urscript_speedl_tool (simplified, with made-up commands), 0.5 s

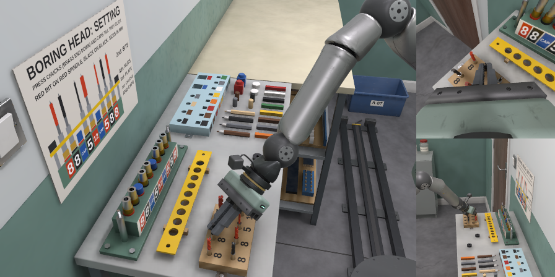R 6 636 540, -65 64 -41, -54 0 84, 6. Base. Camera 1515, -1 59 81, 100 2 0

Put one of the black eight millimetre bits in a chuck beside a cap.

speedl(in_tool([0.020, 0.000, -0.016, 0.00, 0.00, 0.00]), a=5)
rq_move(255)
set_base([0.000, 0.000, 0.000])
